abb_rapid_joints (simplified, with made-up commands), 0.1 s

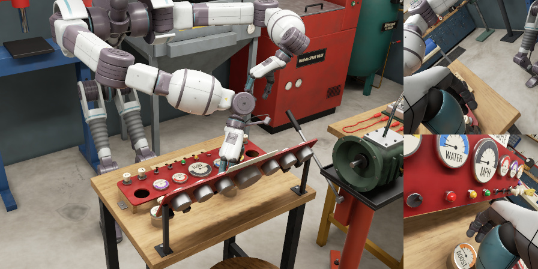R joints 120 -1 -108 62 65 -93 118, 873 113 891, 1 -2 -100, 62 -79 2, 66, tips 21 15 154, 34 101 155, 9 101 155. L joints 123 74 -92 99 128 -82 -76, 619 390 1032, 0 -1 -100, 17 99 -1, 30, tips 21 -32 153, 34 -83 155, 9 -83 154. Torso joints 421. Base. Camera 1916 -585 1806, -75 42 -51, 47 88 3
T_ROB_R: MoveAbsJ [119.8,-1.3,-107.7,62.4,65.4,-92.5,117.8], v10, fine, tool0;
T_ROB_R: g_MoveTo 65.8;
T_ROB_R: Set_thumb [21.1,14.8,153.8];
T_ROB_R: Set_index [34.0,100.9,155.1];
T_ROB_R: Set_middle [9.1,101.1,154.8];
T_ROB_L: MoveAbsJ [123.1,73.5,-91.7,99.1,127.8,-82.0,-76.0], v10, fine, tool0;
T_ROB_L: g_MoveTo 30.2;
T_ROB_L: Set_thumb [21.2,-32.5,152.9];
T_ROB_L: Set_index [33.9,-83.0,154.8];
T_ROB_L: Set_middle [9.3,-83.1,154.4];
Set_torso [420.6];
Set_base [0.0,0.0,0.0];

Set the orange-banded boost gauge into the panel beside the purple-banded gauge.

T_ROB_R: MoveAbsJ [118.7,-1.5,-107.9,62.1,64.6,-92.0,118.4], v80, fine, tool0;
T_ROB_R: g_MoveTo 65.9;
T_ROB_R: Set_thumb [21.2,14.5,153.8];
T_ROB_R: Set_index [34.0,100.3,155.0];
T_ROB_R: Set_middle [9.0,100.4,154.7];
T_ROB_L: g_MoveTo 30.0;
T_ROB_L: Set_thumb [20.8,-33.1,153.5];
T_ROB_L: Set_index [33.9,-82.9,154.9];
T_ROB_L: Set_middle [9.3,-83.4,154.4];
